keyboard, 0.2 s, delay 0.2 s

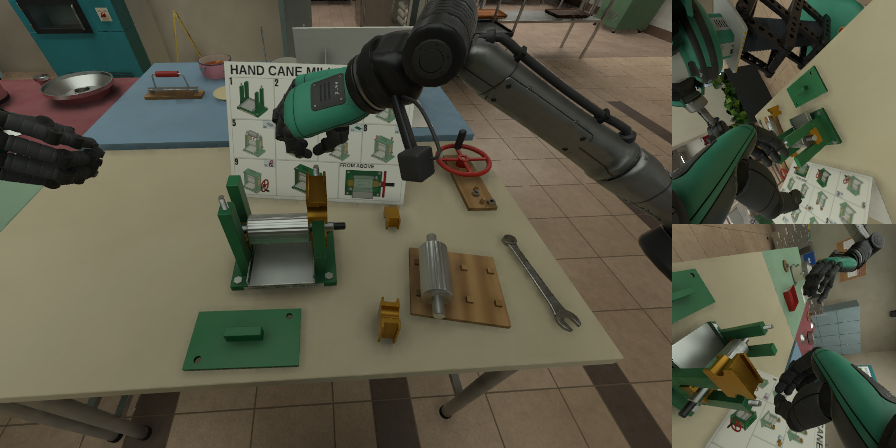R -31 239 369, -8 83 56, -100 -5 -7, 3, tips 16 41 121, 21 56 123, 5 62 125, -13 76 122, -27 78 109. L -324 207 314, 39 58 72, -63 -40 67, 46, tips 14 -17 125, 21 -77 126, 3 -77 125, -12 -78 122, -28 -80 109. Base. Head -3 40. Camera 1296, 0 73 68, 100 -1 0

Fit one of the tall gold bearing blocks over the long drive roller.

R> z3 thumb -1 -5 2 index 0 5 1
